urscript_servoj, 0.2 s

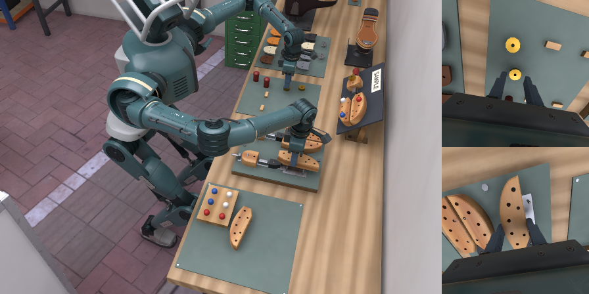R joints 100 20 -104 73 -78 83 -132, 547 -98 57, 0 0 -100, 5 -100 0, 46. L joints 98 64 -101 108 92 -85 47, 433 307 42, 0 0 -100, 5 -100 0, 37. Torso joints 264. Base. Camera 605 -991 1058, -23 63 -74, 94 33 -1
servoj([1.7389, 0.3493, -1.8169, 1.2727, -1.3645, 1.4421, -2.3017]) # right
rq_move(149) # right
servoj([1.7118, 1.1187, -1.7602, 1.8892, 1.6069, -1.4882, 0.8153]) # left
rq_move(170) # left
set_torso([0.264])
set_base([0.000, 0.000, 0.0000])

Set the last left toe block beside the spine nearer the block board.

servoj([1.7287, 0.3489, -1.8206, 1.2736, -1.3721, 1.4324, -2.2999]) # right
rq_move(172) # right
set_base([0.000, 0.000, 0.0001])
